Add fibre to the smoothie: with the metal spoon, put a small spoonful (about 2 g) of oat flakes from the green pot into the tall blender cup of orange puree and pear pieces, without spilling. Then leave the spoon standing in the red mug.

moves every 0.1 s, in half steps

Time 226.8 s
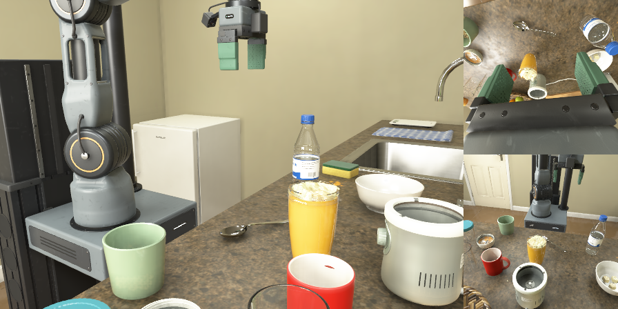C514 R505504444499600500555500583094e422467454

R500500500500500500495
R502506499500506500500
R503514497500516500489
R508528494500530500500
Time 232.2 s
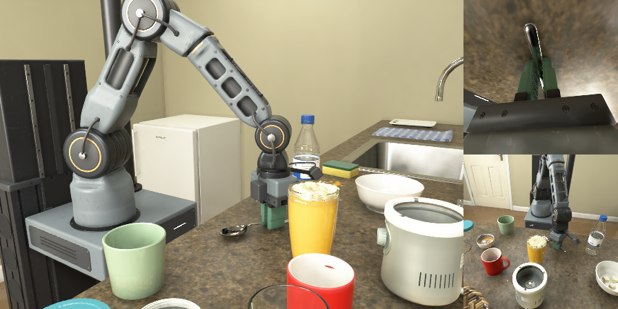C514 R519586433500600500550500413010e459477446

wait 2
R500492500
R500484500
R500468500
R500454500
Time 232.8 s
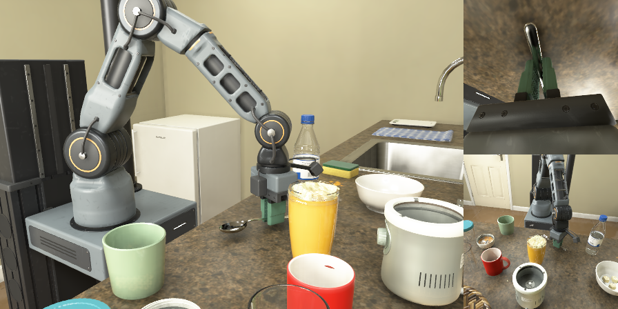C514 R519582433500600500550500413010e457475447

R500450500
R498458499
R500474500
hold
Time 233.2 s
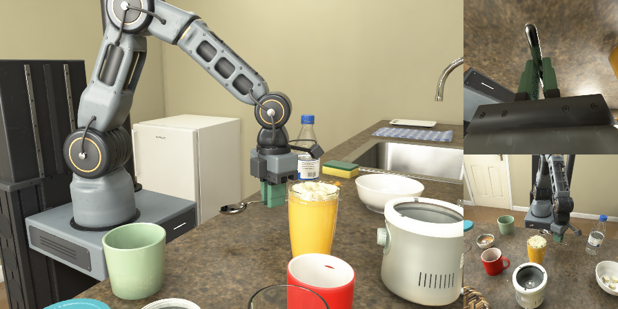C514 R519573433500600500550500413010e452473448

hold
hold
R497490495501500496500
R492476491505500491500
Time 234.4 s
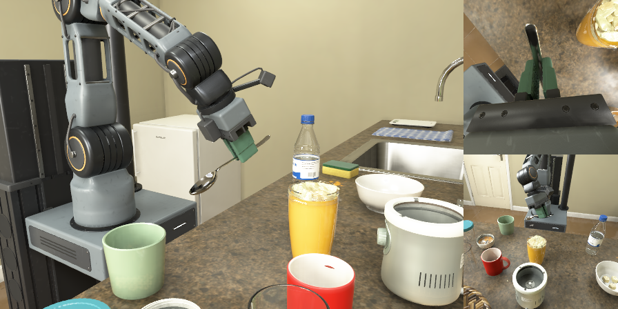C514 R504541416547584527550500413010e422467454

R439448438521498462500
R437454436521498462500
R434460435521498462500
R430464432521498464500
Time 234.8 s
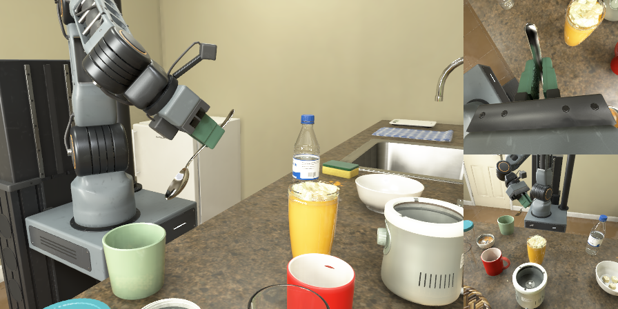C514 R489531402568562539550500413010e422467455

R432474434520498466500
R438488440520498468500
R449504452516498473500
R462514466514498481500
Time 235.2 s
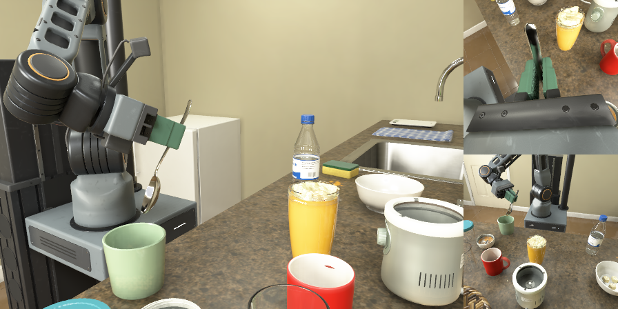C514 R477529390580539546550499414010e425468442

R476518481510498488500
R488516490506500493500
R497510497
hold
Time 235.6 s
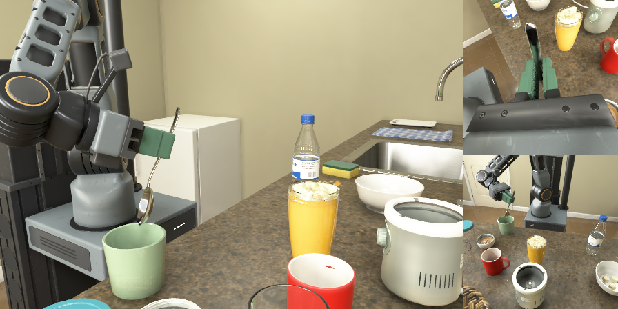C514 R475531388581534547550500414010e425469436

hold
hold
R498510499
R499524498501500498500
R497542497
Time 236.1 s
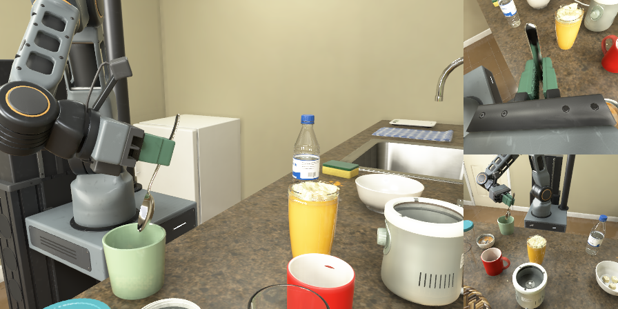C514 R474535388581533548550500414010e425470434

R497554497501500498500
R500556500499500502500
R505552504496500507500
R511544505492500514500
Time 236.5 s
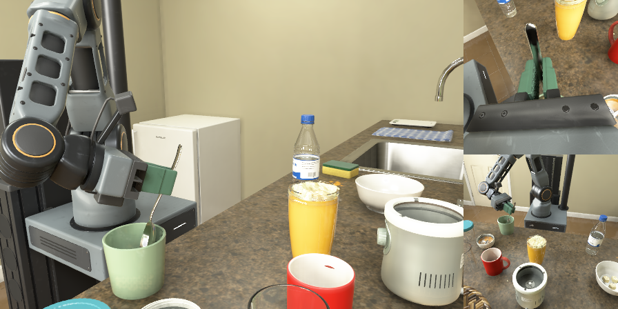C514 R475547388580536547551500414010e426472428

R511538505489500518500
R507532504489500518500
R503526503491500516500
R498522499494500513500
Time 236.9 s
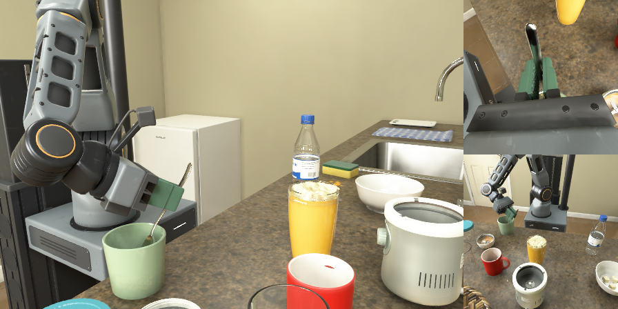C514 R476554389575550544551500414010e427472429

R495522496495500509500
R492520493495502509500
R492516493495502509500
R491510495493500508500
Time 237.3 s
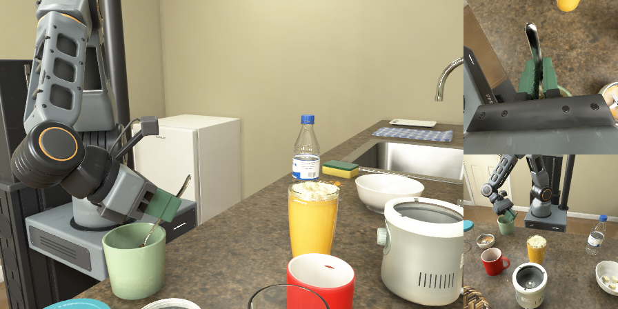C514 R474557388572556542550500414010e427472428

R491506495493500508500
R496504499492500512500
R505502504491500518500
R511502505489500522500
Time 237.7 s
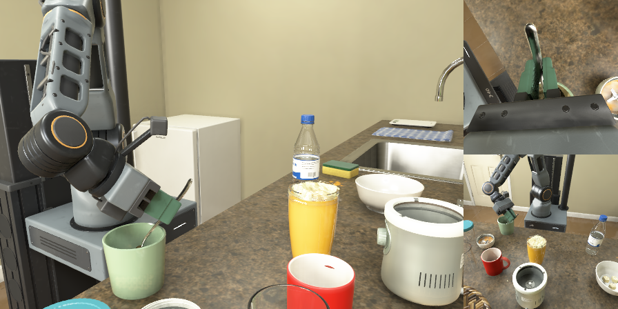C514 R475558388565566538551500414010e428471432

R512502508487500523500
R514500508485500523500
R514498508486500521500
R513500506488500521500
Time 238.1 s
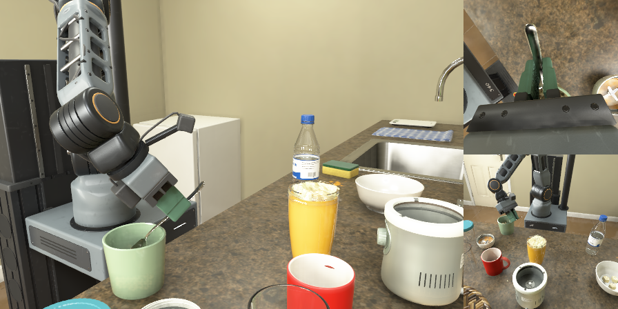C514 R477558390553579531551499414010e428469439

R513502506487502523500
R513504506487502523500
R510504507487500523500
R509506505488500521500
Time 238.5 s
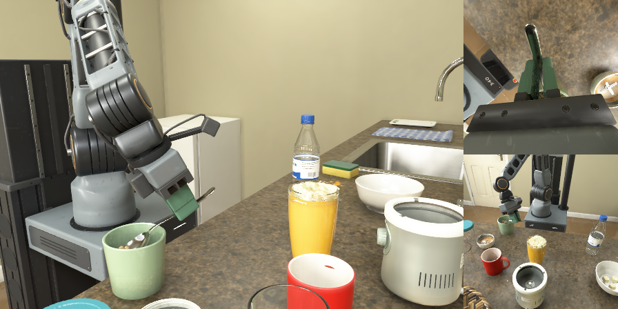C514 R480559391538590522551500414010e428468443

R509506505488500521500
R508506507487500523500
R509506505487500523500
R507508504487500523500
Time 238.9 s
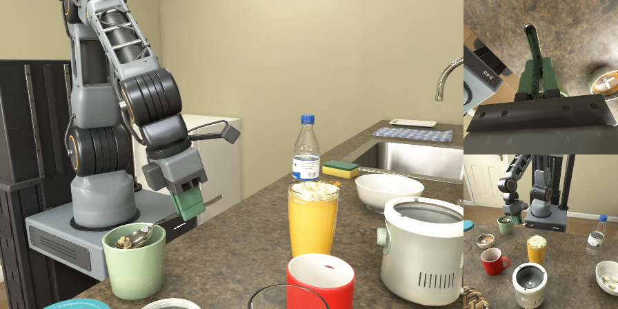C514 R482561392522597513551500414010e429468445

R505508504487500523500
R504506501485500523500
R502506501485500523500
R502506501487500523500
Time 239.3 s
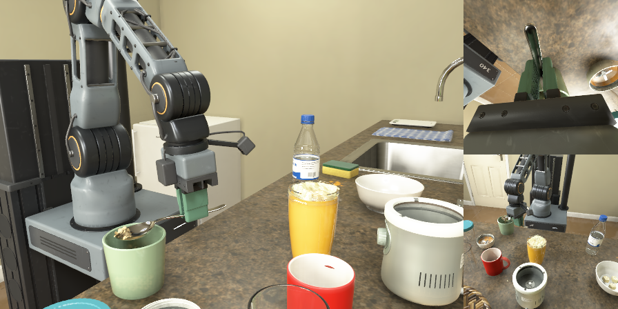C514 R482563392504600502551500414010e431468445

R500506500488500521500
R498504499488500521500
R498504499488500521500
R498502499491500518500
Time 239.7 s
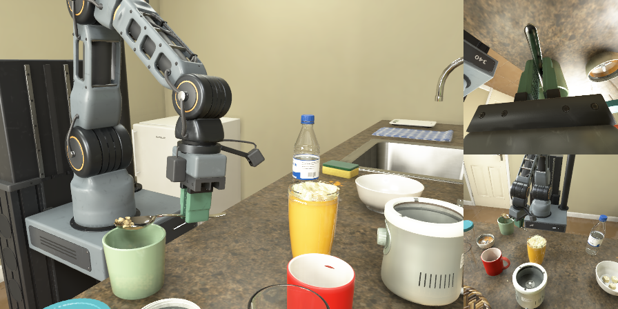C514 R482564392489599493551500414010e433469444

R498500499494500513500
hold
hold
hold
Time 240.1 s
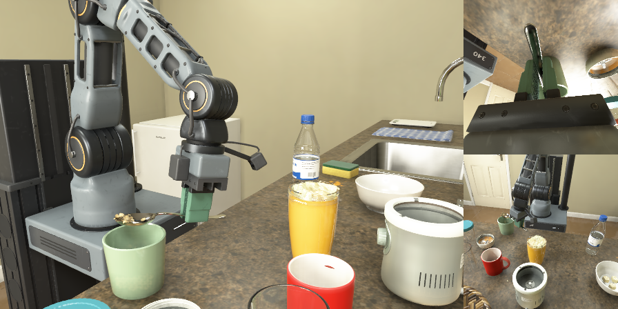C514 R482564392485598491551500414010e435469444

hold
hold
hold
R502492501504500495500
R505484504508500486500
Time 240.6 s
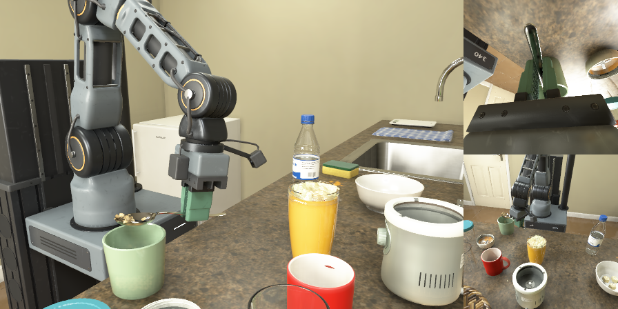C514 R482562392488599493551500414010e434469444

R508470507514500475500
R510460507518500466500
R507454504521500462500
R506454502524500461500
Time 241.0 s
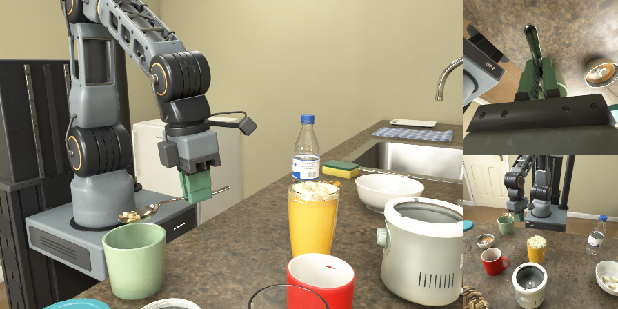C514 R484554394513599507551500414010e428468448

R502454501524500461500
R498456499521500462500
R494458498521500462500
R491458495522498461500
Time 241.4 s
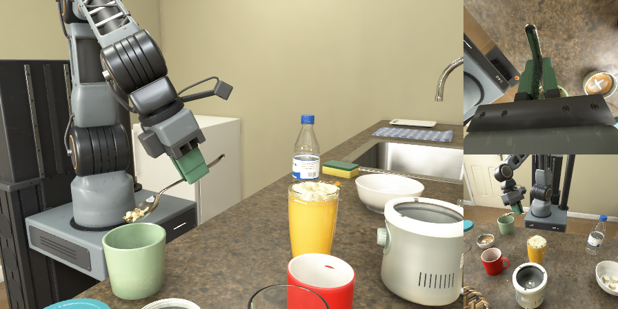C514 R484544393541588524550500414010e425467450

R488460492522498461500
R486462492523500463500
R482466489523500463500
R479470488521498462500
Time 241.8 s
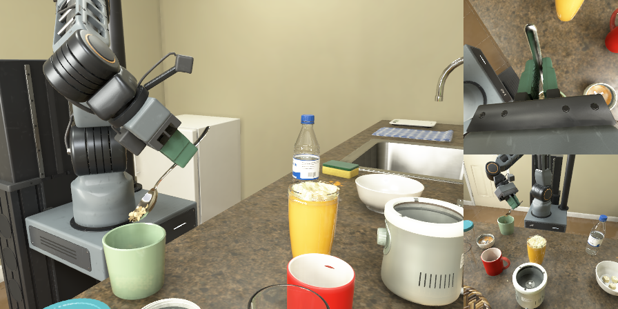C514 R480536391564567537551500414010e425468448

R477472487522498461500
R477478487523500463500
R477494487520500468500
R481514488516500475500
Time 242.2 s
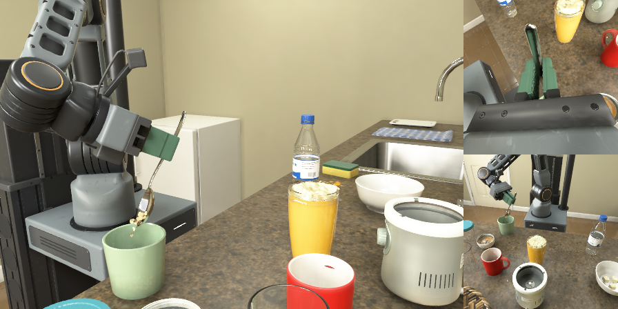C514 R475533388578542546550499414010e425469440

R488538492510500486500
R495554496504500493500
R500558500499500502500
R503554503496500507500
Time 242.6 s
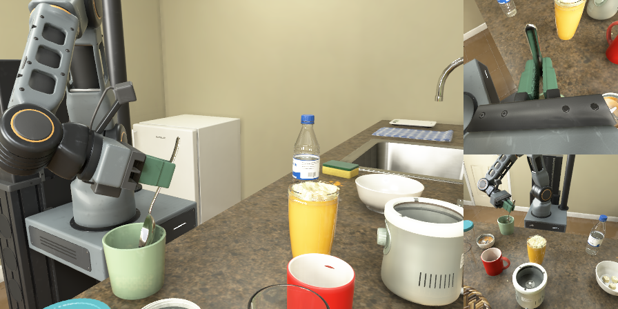C514 R474544388580538547550500414010e426471431

R509546505492500514500
R511540505489500518500
R509534505489500518500
R504528501491500516500
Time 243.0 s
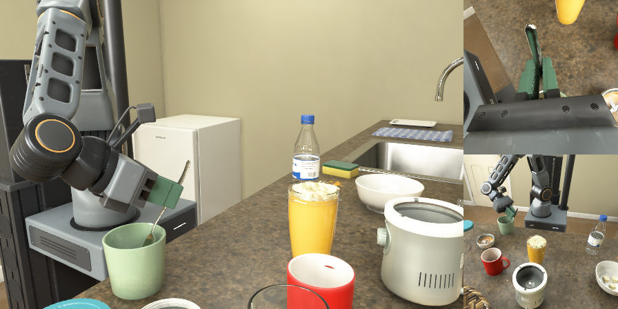C514 R476553389574551544551500414010e427471430

R499524498494500513500
R493520496495500509500
R491518495495500509500
R489516495493500508500
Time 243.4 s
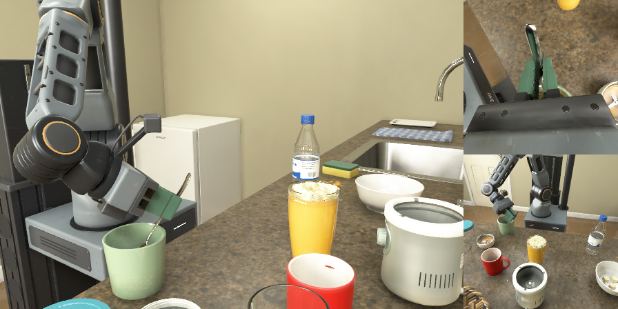C514 R474557388570558542551500414010e427471430

R490512493495500509500
R492508493495502509500
R497504497493500510500
R502502501490500514500
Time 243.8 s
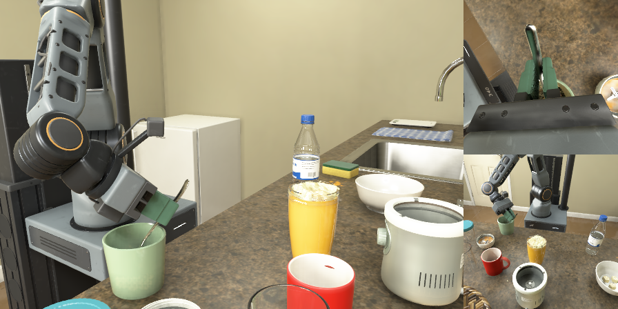C514 R473558387566565539551500414010e427471431

R507502504488500519500
R512502508487500523500
R514498508487500523500
R514498508487500523500
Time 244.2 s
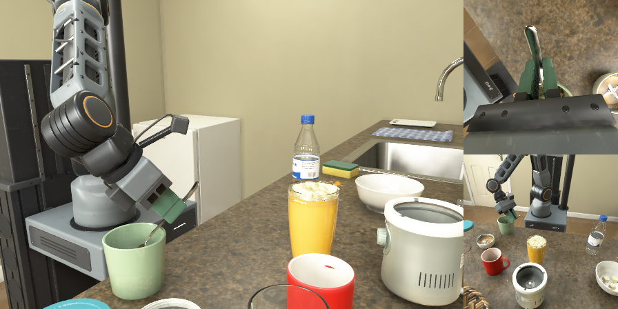C514 R476559389554578532551500414010e428469437

R514498508487500523500
R512500508487502523500
R512502508485502523500
R512504508485500523500
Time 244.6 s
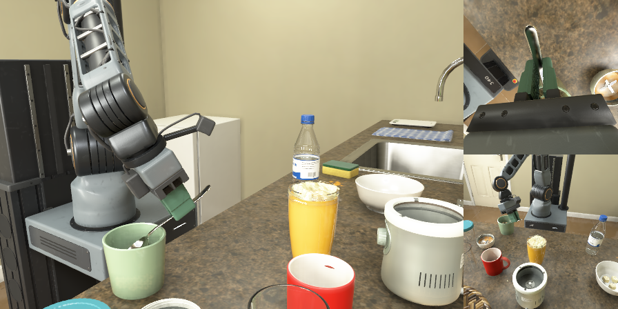C514 R479559390539589522550500414010e428468443

R512504508487500523500
R511504505487500523500
R509506505487500523500
R509508505488500521500
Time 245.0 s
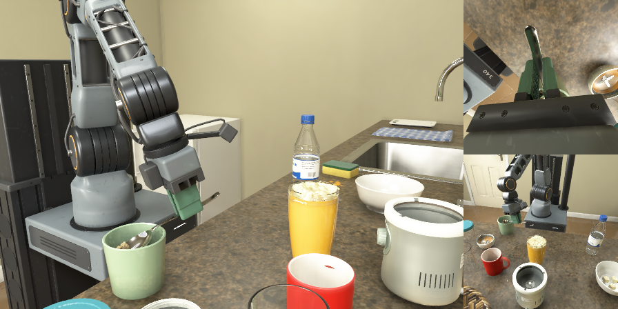C514 R481560392522597513551500414010e428468445

R509508505488500521500
R507508504487500523500
R505506504487500523500
R504506501487500523500
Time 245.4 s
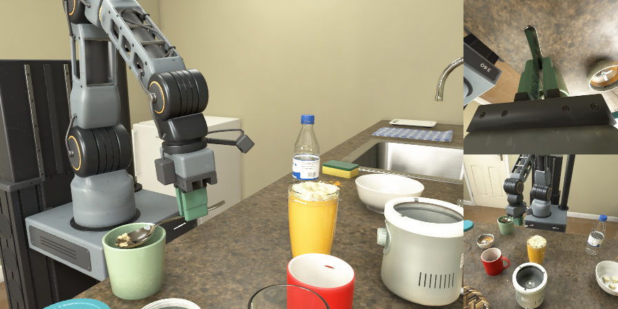C514 R482562392505600503551500414010e430468445

R502506501487500523500
R500506500487500523500
R498504499487500523500
R498502499488500521500
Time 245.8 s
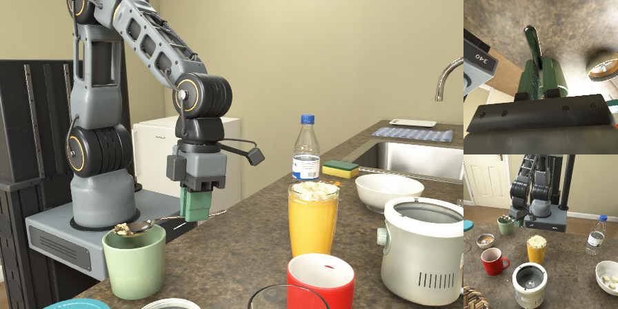C514 R482563392488599493551500414010e433469444

R498502499489500518500
R498502499492500512500
hold
hold
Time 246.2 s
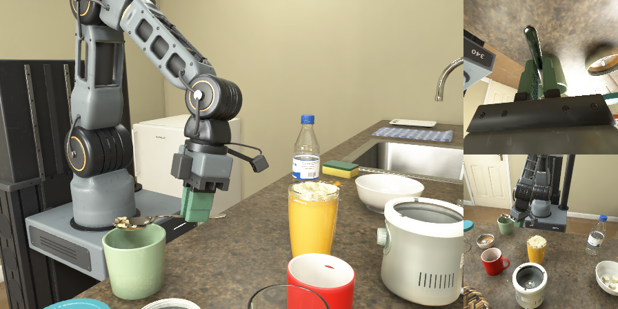C514 R482563392481597488551500414010e436469443

hold
hold
R502494501
R506488502
